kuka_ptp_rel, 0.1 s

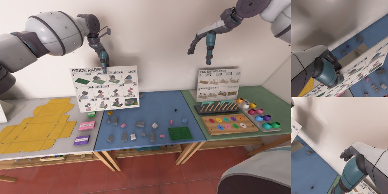R joints 11 98 24 116 87 -70 31, 593 -478 501, 0 0 -100, 100 0 0, 119, tips 21 -14 152, 30 130 154, 6 130 155. L joints 113 17 -88 59 92 -95 29, 816 34 385, -58 13 -80, -78 20 60, 0, tips 22 -49 152, 30 -67 153, 7 -66 155. Torso joints 515. Base. Camera 169 -26 712, 69 -23 -69, -32 -95 0

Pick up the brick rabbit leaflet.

L: PTP_REL {A1 -0.11, A2 0.91, A3 0.27, A4 -0.37, A5 -0.31, A6 -0.19, A7 -1.28}
L: GRIP(0.4)
